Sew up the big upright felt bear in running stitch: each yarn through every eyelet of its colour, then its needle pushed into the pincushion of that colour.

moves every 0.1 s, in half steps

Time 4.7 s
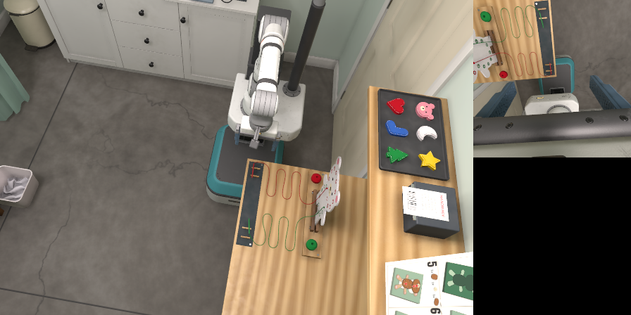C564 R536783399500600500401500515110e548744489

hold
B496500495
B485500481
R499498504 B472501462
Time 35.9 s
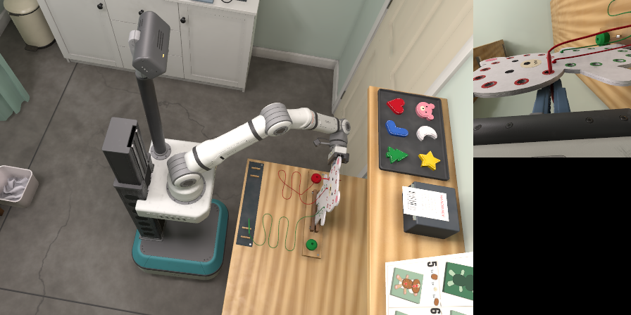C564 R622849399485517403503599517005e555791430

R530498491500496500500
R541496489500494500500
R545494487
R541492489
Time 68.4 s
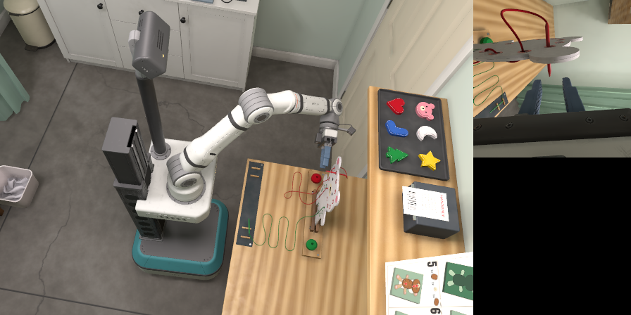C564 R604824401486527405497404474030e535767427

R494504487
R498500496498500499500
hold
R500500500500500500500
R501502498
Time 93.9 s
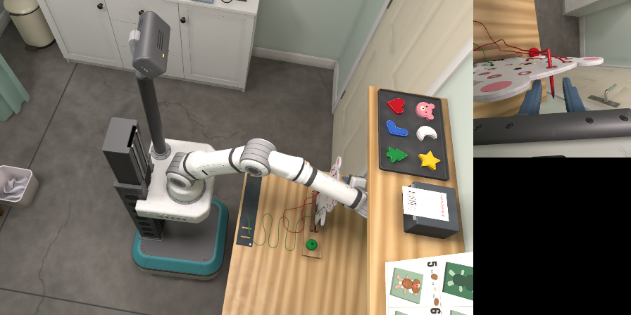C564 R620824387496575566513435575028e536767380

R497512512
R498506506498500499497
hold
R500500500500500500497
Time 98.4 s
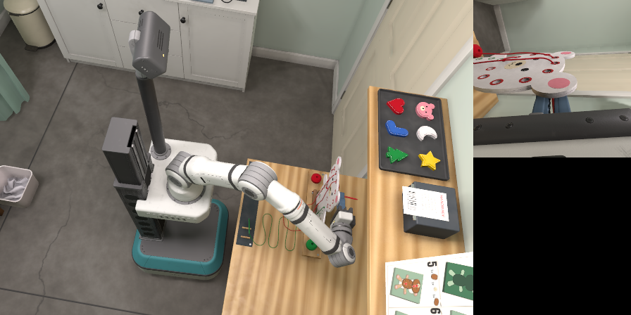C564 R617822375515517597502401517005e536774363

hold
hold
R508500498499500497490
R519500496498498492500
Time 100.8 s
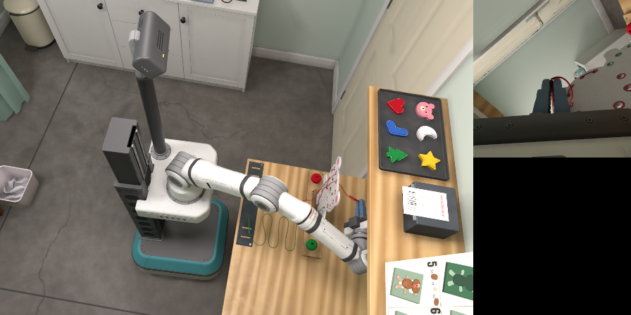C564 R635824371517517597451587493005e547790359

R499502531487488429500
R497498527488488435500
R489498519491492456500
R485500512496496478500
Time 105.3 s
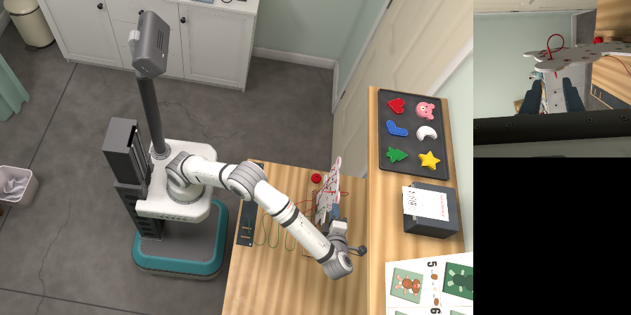C564 R606817361515536592495593464031e527768361

R471526565524498497500
R473528562524498497500
R478524555521498497500
R487518544514498497500
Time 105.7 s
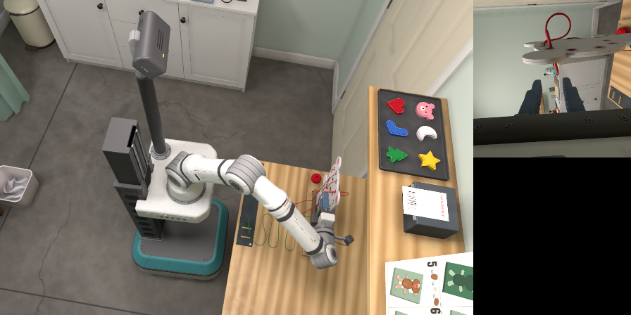C564 R601823374515520597498598480031e526766365

R494510530
R498502513
hold
hold
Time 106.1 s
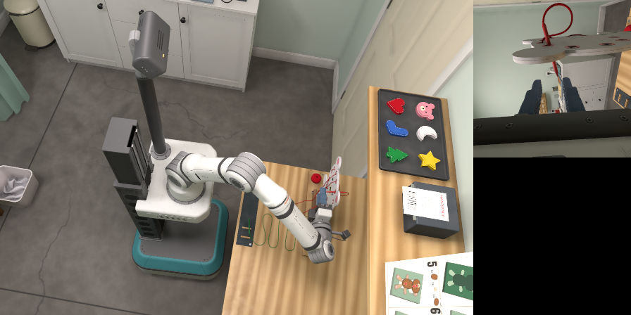C564 R600824378514517597499598483031e526765366

hold
R502504504501500496500
R506508506499498490500
R511512512498496482500
R516514516496496478500
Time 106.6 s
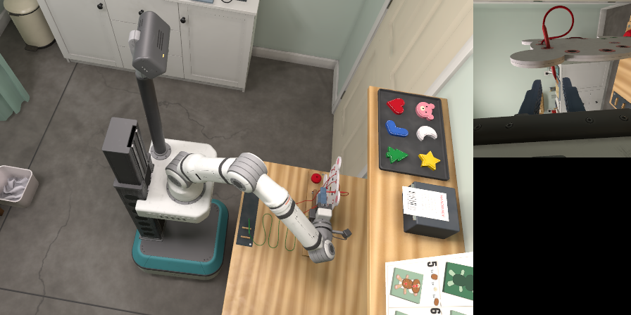C564 R601825379514517598506598482031e527766366

R523508513496498481500
R528502504498498489497
R524498499
R520498499
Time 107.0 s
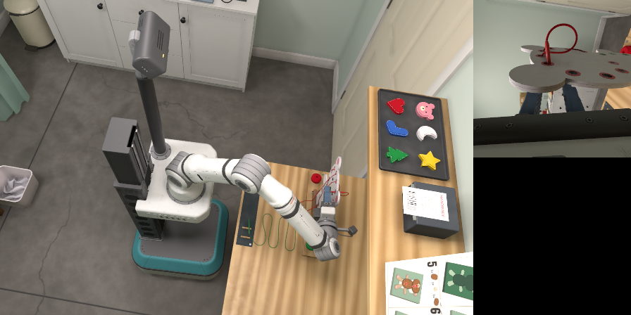C564 R606827381514517598515597481028e531768366

R510498499500502500497
R503498499
R500498500500500500497
hold
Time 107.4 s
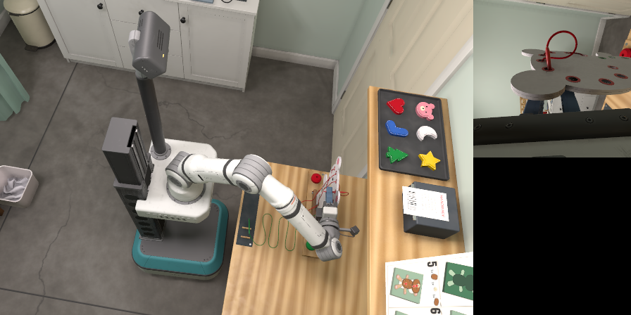C564 R608826380515517597515597481022e531769366

R500500500500500500497
hold
R497500501500500500497
hold
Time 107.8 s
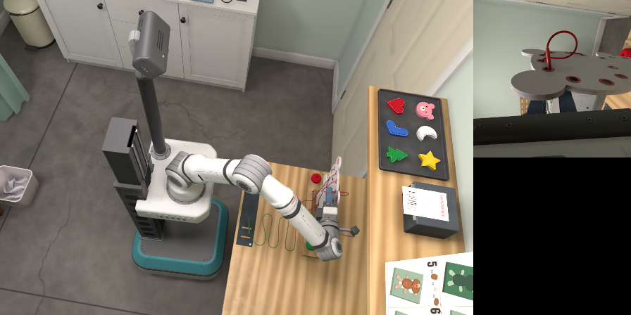C564 R608826381515517597515597481016e531769366

R500500500500500500497
R500498500
R500498500500500500497
hold
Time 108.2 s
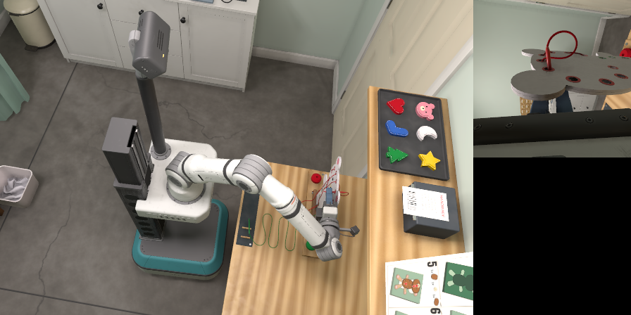C564 R608826381515517597515597481009e531769366

R500500500500500500497
hold
hold
hold
R492500502499500502500
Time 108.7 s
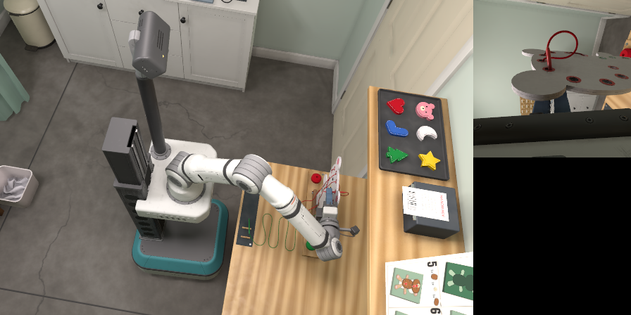C564 R608826381515517597515597481005e531769366

R483500503500500507508
R476494508502500518500
R472490510504500529500
R465490510504500527500
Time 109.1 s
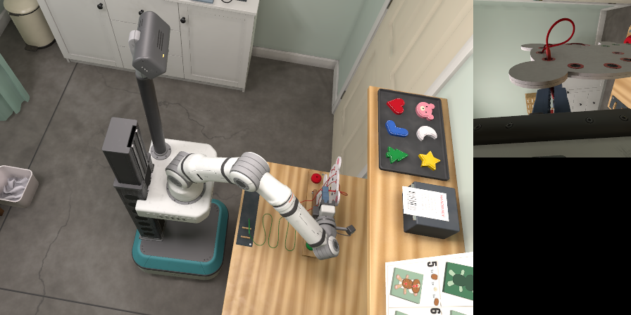C564 R603825382513517598503598482005e529766367

R460494507
R461496498499500504500
R468496491500502500500
R486496481500504500500
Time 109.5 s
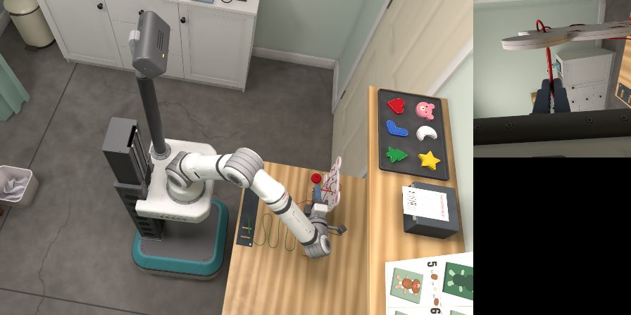C564 R596824382513518598497598483005e524763368

R506496477500504500500
R524498482
R533500491
R535500494
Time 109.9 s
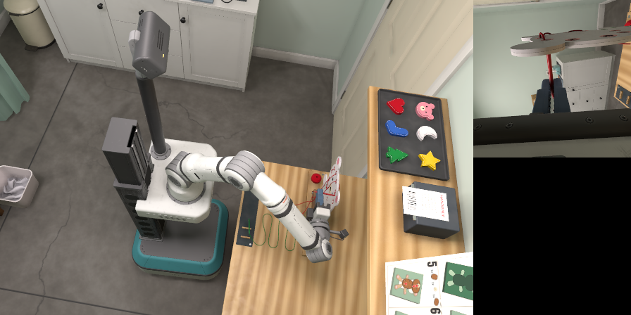C564 R599824378514518597497598483005e526765366

R536500493
R536500493
R535500494501502498500
R529498496
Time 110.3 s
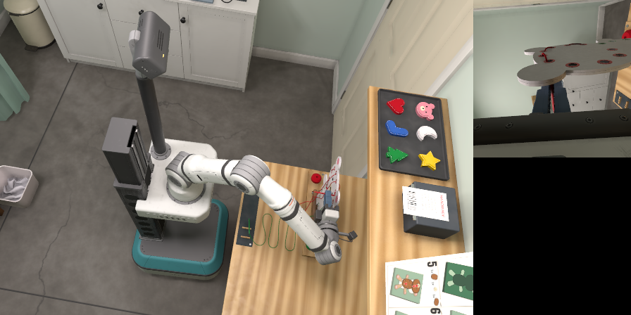C564 R606824377514517597497598483005e530769365

R525500495
R514500497
hold
hold
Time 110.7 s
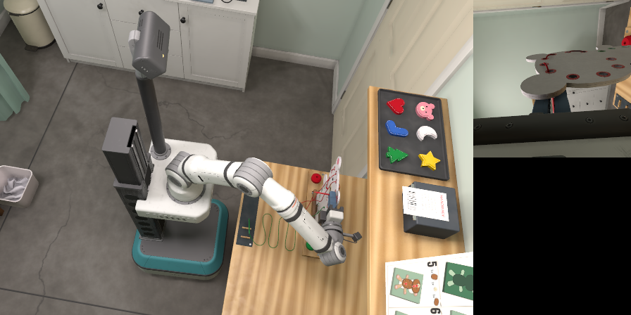C564 R609824376514517597497599483005e532770364

hold
hold
hold
hold
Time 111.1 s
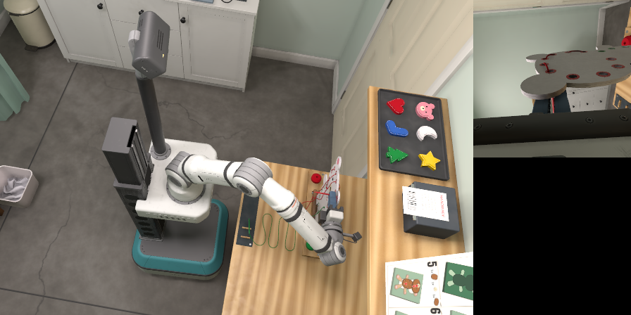C564 R609824376515517597497599483005e532770364

hold
hold
hold
hold
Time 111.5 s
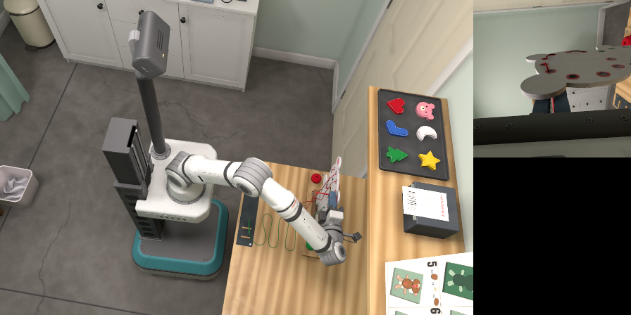C564 R609824376515517597497599483005e532770364

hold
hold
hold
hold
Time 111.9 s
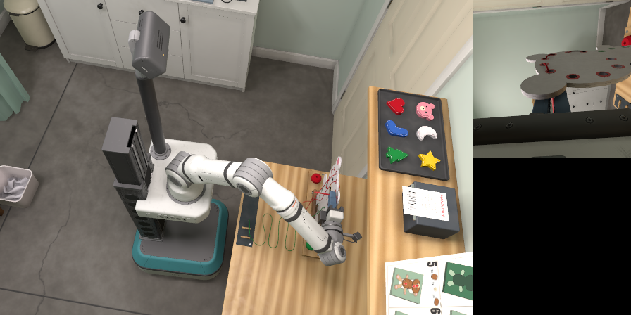C564 R609824376515517597497599483005e532770364

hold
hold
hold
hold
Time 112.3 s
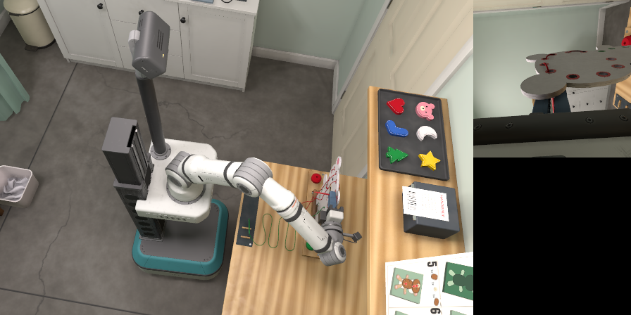C564 R609824376515517597497599483005e532770364

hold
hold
R491500499501502503490
R479500498500502507500
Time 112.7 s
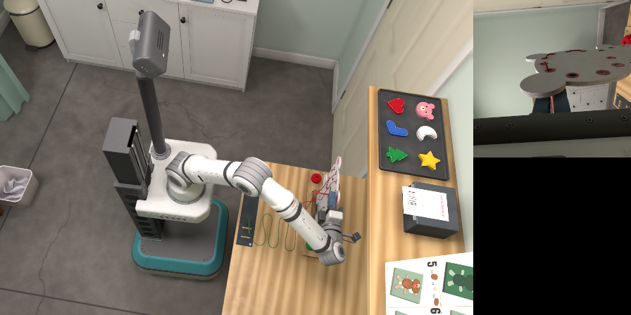C564 R608824376515517597496599483005e531770364

R468500491502504526500
R460502481506508545500
R456504468511510563500
R457504464512512573500
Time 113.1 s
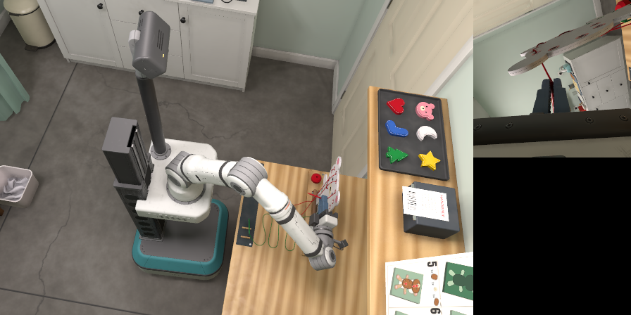C564 R600824372515517597461591490005e527768363

R459504463511514577500
R462504467512514580500
R467504471512514580500
R472502474513514578500
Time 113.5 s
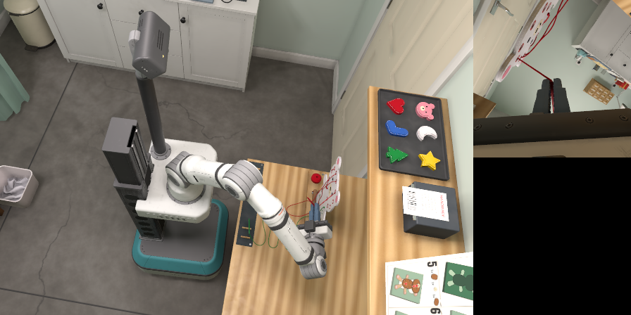C564 R593825365515518597417556503005e524767360

R474502478513514578500
R478502483513514578500
R483504489513514578500
R489504495513514578500
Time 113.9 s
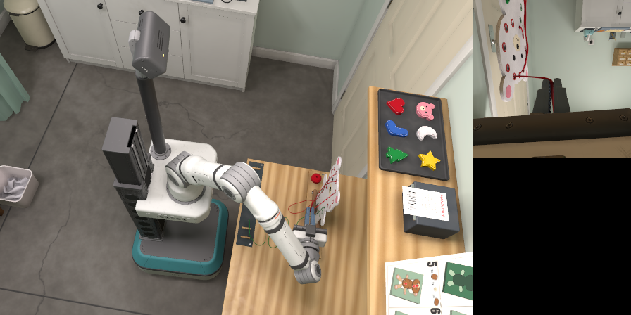C564 R589826362515517597401502515005e522767358

R493504503513514578500
R499504512513512578500
R502506518510512579500
R504506522510514579500
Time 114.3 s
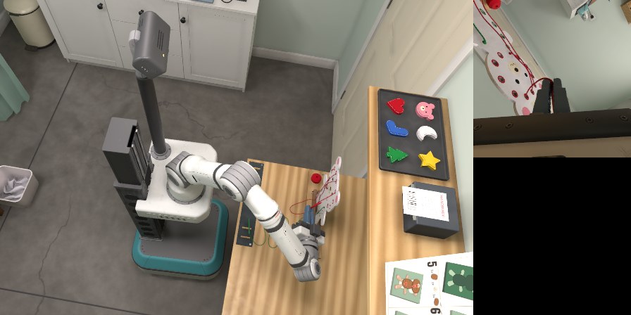C564 R589827364514518597418447522005e522766359

R505506525513516578500
R506508528513516578500
R508510532513514578500
R508510534511514577500
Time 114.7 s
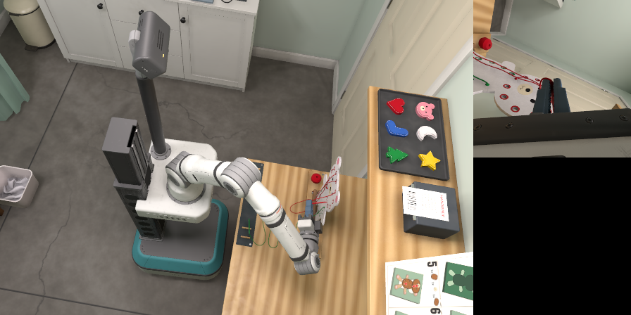C564 R590829370515517597462410522005e522765361

R509508533512512573500
R510508528510512564500
R513506516507508543500
R516502506503504521500
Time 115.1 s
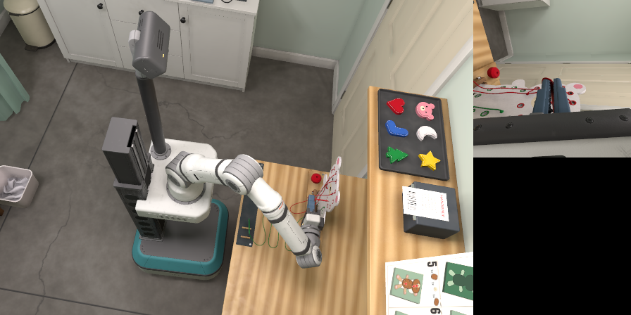C564 R592830375515517597501401517005e524765364

R512500501
R504500501501500503500
hold
hold
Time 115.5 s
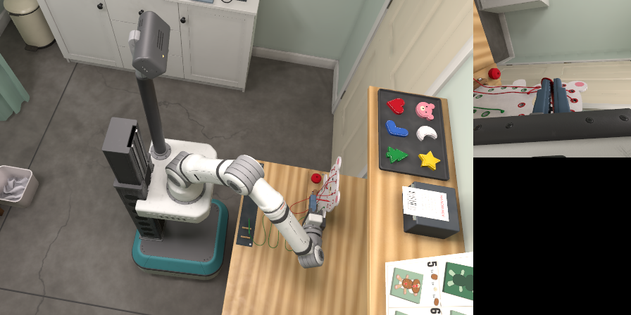C564 R593831375515517597503401517005e525766364

hold
hold
hold
hold
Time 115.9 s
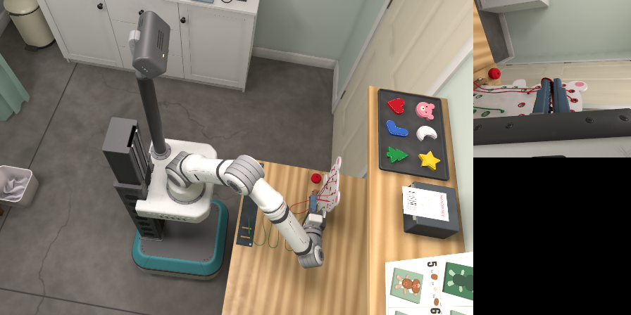C564 R593831375515517597503401517005e525766364

hold
hold
hold
hold
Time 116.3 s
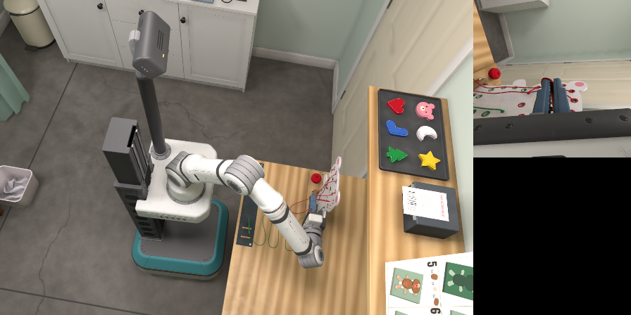C564 R593831375515517597503401517005e525766364

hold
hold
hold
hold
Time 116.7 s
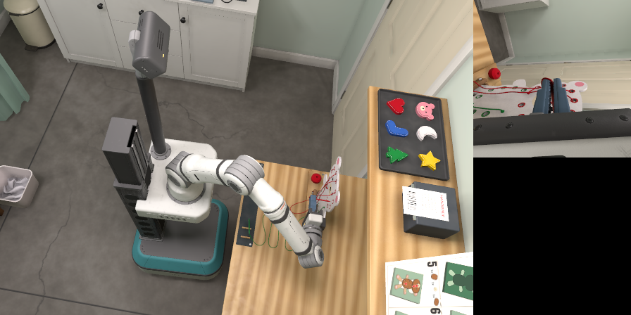C564 R593831375515517597503401517005e525766364

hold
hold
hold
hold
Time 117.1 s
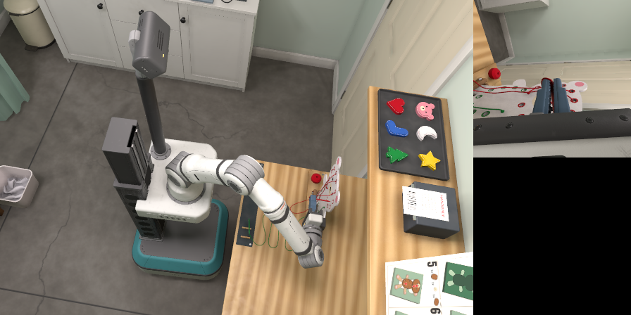C564 R593831375515517597503401517005e525766364

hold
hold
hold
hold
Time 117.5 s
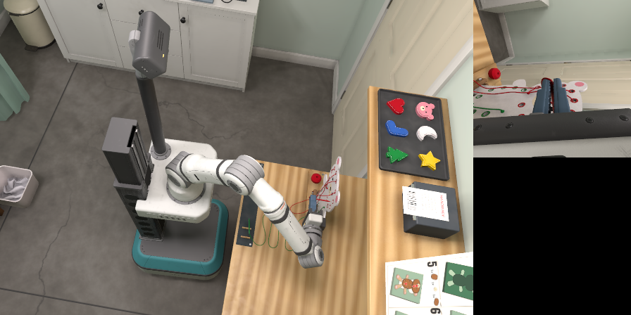C564 R593831375515517597503401517005e525766364

R507500500
R516500498499502497500
R524500497
R529498496
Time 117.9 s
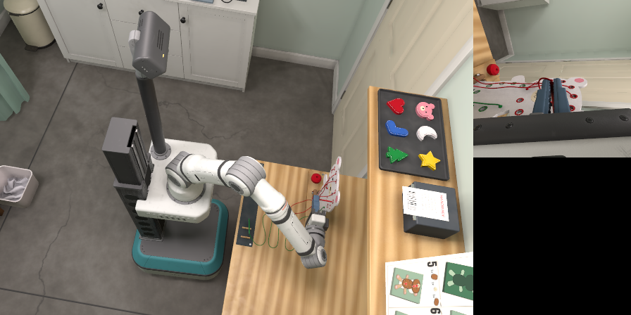C564 R597831375516517597502401517005e526767363

R532500495
R532500495
R532500495
R531498497
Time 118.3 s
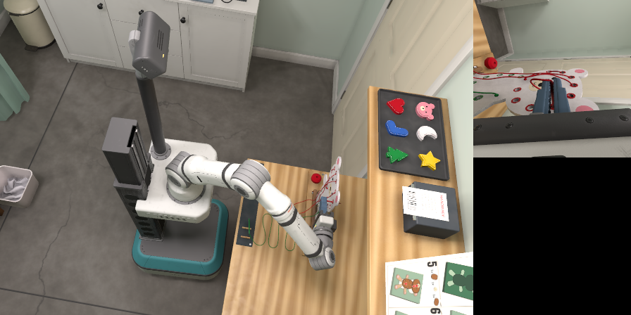C564 R604831374516517597502402517005e530770362

R526500498
R518500498500500500526
R511498498
hold
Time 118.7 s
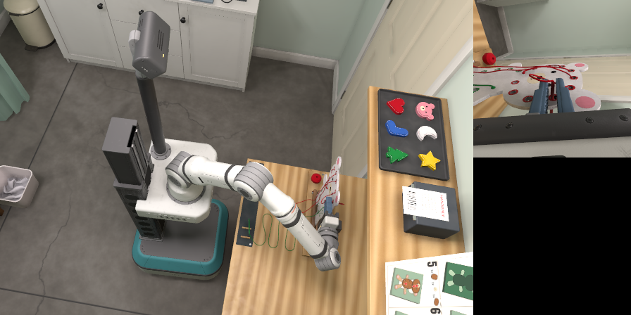C564 R608830373516517597502402517016e533772362

R500500500
hold
hold
R498500499
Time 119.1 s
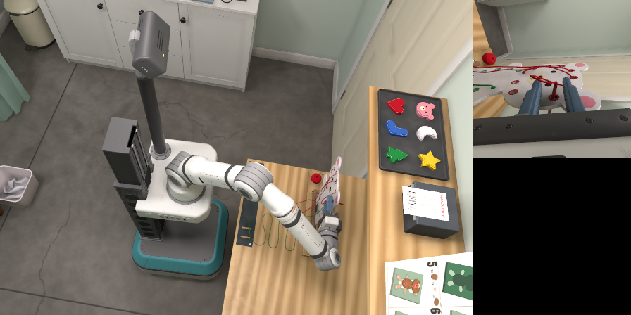C564 R608831373516517597502402517031e533773362

R498498489
R495494475
R494490455501498496500
R496488442503494492500
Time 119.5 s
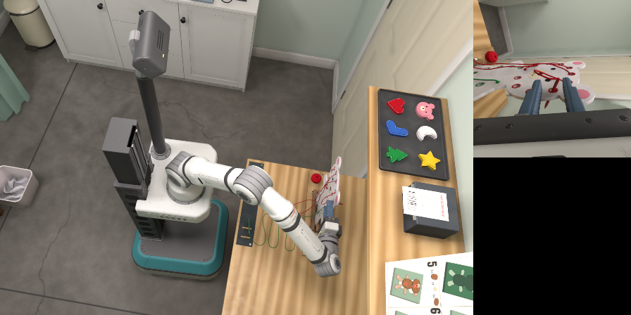C564 R607829367515517597500401517031e532774359

R510488442
R528492451500498500500
R540496469498502503500
R544500488498504506500
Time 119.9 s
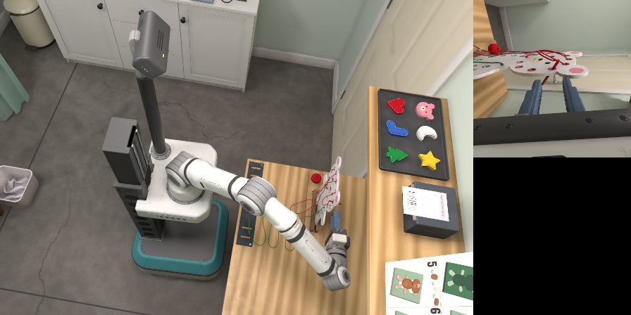C564 R613828358514517598500401517031e536781353

R534506518
R523510542501502503500
R512508544
R506506531
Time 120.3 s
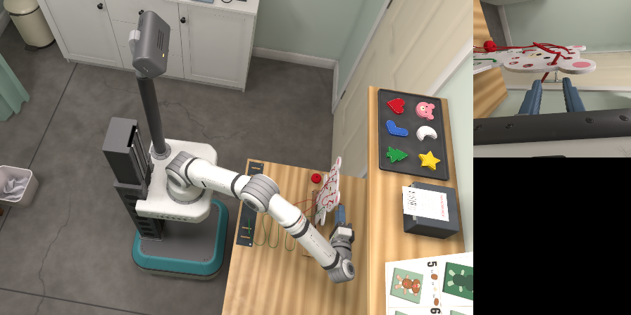C564 R617830365515517597502401517031e539782356

R502504516
R501500506
hold
hold
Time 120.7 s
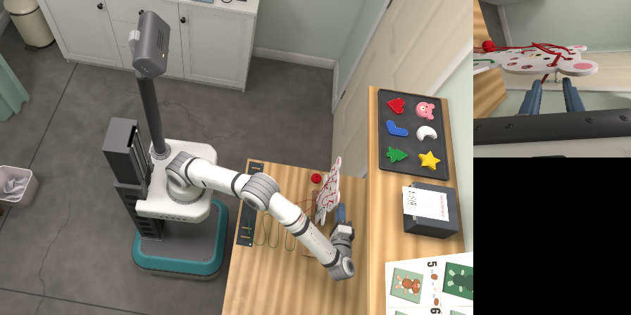C564 R617830366515517597502401517031e539781357

R500502507500498507518
R500502514501494513500
R502504518502492516500
R501504517500494514500
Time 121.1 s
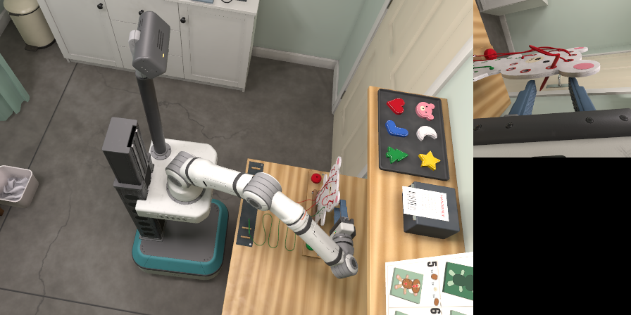C564 R618831369509518598510402517049e540783358

R501502510501496510500
R499498504501498503500
R500500507
R500502514
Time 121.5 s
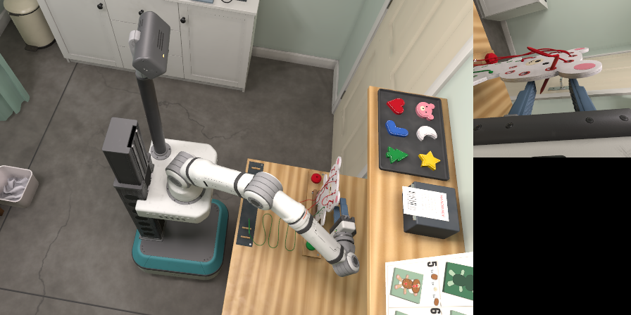C564 R618831371508518598513402517049e541783359

R499502519
R502502516
R501502510
hold
